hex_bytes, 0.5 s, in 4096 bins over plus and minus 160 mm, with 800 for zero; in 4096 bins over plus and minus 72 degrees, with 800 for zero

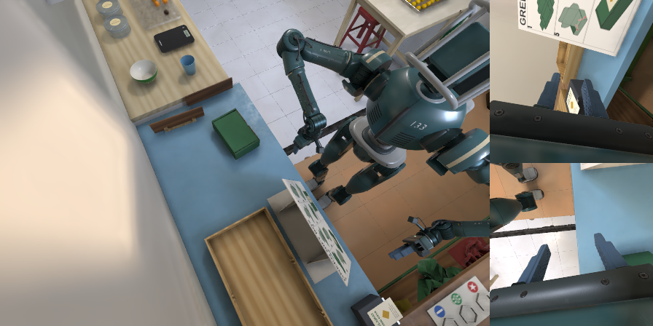R 256 957 465, -3 100 0, -82 -2 -58, 70. L 580 977 3, -86 25 -45, 22 97 11, 35. Base. Camera 1129, 0 93 37, 100 0 0

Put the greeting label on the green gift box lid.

8008008008008008005CB800800800800800800AD97A8B22808
